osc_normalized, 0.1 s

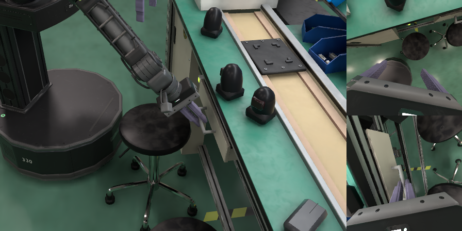R 721 -344 655, 55 29 -78, -69 -36 -62, 11. L 454 -77 836, 0 0 -100, 0 -100 0, 110. Camera 864 -1222 1426, -19 73 -65, 96 29 5

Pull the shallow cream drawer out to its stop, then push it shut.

[-0.028, -0.013, -0.002, 0.000, 0.000, 0.000, 0.99, 0.008, 0.004, -0.003, 0.000, 0.000, 0.000, -1.00]
